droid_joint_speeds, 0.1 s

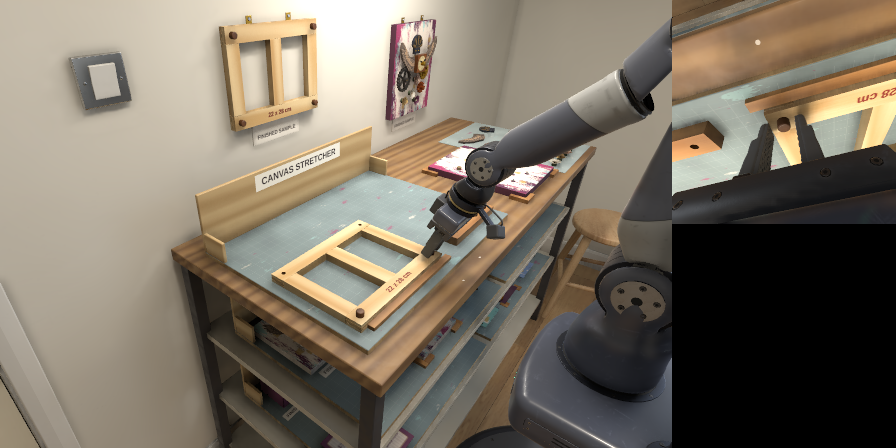R joints 0 10 121 3 27 -4, 411 4 46, 38 2 -92, -3 100 1, 28. Torso joints 397. Base. Camera 80 702 535, 56 -66 -50, -76 -65 1

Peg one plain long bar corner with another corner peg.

[0.04, -0.28, -0.15, -0.01, 0.43, -0.01, 0.74, 0.000, 0.000, 0.000, 0.00]
